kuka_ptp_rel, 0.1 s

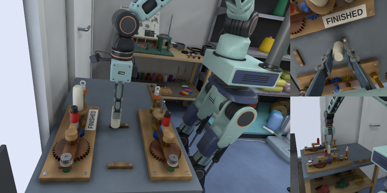R joints -41 53 -21 86 24 46 10, 537 256 91, 0 0 -100, 0 -100 0, 31. Torso joints 425. Base. Camera 572 824 447, -19 -87 -46, -98 14 15

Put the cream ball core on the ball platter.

PTP_REL {A1 -0.76, A2 -2.70, A3 -0.82, A4 1.02, A5 -0.80, A6 1.67, A7 0.44}
GRIP(18.8)
